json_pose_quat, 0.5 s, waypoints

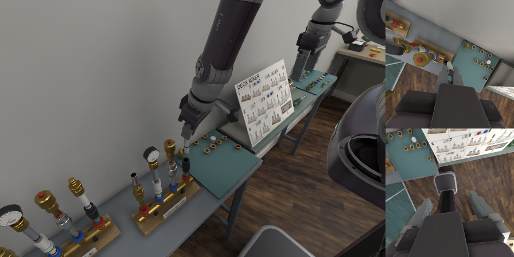R 327 -124 383, 0 0 -100, 0 -100 0, 94. L 451 285 279, 29 7 -96, 25 -97 1, 14. Base. Camera 124 585 677, 54 -53 -65, -69 -72 1
{"right": {"position": [0.327, -0.124, 0.383], "rotation": [0.000, 1.000, 0.000, -0.001], "gripper": 0.094}, "left": {"position": [0.451, 0.285, 0.279], "rotation": [0.015, -0.981, -0.126, -0.149], "gripper": 0.014}, "base": [0.000, 0.000, 0.000]}

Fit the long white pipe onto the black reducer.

{"right": {"position": [0.327, -0.125, 0.383]}, "left": {"position": [0.446, 0.294, 0.275], "rotation": [0.020, -0.980, -0.130, -0.147], "gripper": 0.000}}
